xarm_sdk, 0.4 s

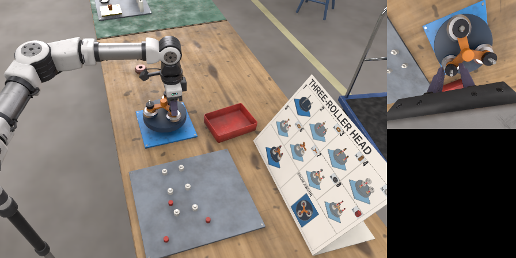R 656 418 107, 1 0 -100, -18 98 0, 36. Base. Camera 706 -386 842, 2 69 -72, 100 -2 1
arm.set_servo_cartesian([655.8, 418.5, 107.0, 179.8, 0.5, -169.7])
arm.set_gripper_position(276)
base.move(0.0, 0.0, 0.0)

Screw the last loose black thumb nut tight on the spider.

arm.set_servo_cartesian([655.5, 418.7, 107.2, 180.0, 0.2, -118.3])
base.move(0.0, -0.1, 0.0)
